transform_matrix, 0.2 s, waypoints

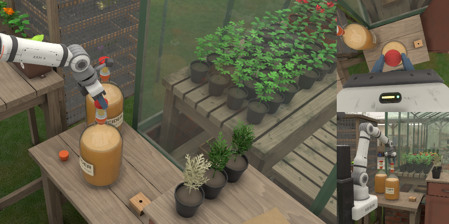R 594 -17 407, 37 -1 -93, -4 -100 -1, 48. Camera 85 -1003 1369, 48 57 -67, 82 -56 11
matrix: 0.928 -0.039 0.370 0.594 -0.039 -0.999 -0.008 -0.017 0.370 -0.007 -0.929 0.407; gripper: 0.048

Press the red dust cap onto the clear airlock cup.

matrix: 0.929 -0.037 0.368 0.594 -0.037 -0.999 -0.007 -0.017 0.368 -0.007 -0.930 0.407; gripper: 0.067
